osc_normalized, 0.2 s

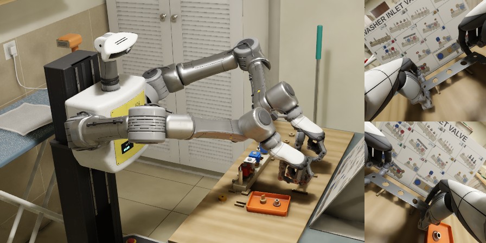R 760 -62 59, 2 8 -100, 100 -1 2, 12, tips 16 31 122, 18 71 123, 7 48 68, -11 47 60. L 760 93 60, 2 -9 -100, -100 0 -2, 13, tips 16 -30 122, 18 -70 124, 7 -48 68, -11 -47 60. Base. Camera 1184 -1477 954, -45 79 -42, 88 47 -6

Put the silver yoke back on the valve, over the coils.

[-0.179, -0.039, 0.192, 0.000, 0.000, 0.000, 1.00, 0.000, 0.006, 0.001, 0.000, 0.000, 0.000, 0.000, 0.000, 0.000, 0.000, 0.000, 0.000, -0.177, -0.042, 0.197, 0.000, 0.000, 0.000, 1.00, 0.000, 0.000, 0.000, 0.000, 0.000, 0.000, 0.000, 0.000, 0.000, 0.000, 0.000, 0.000, 0.000, 0.000, 0.000]
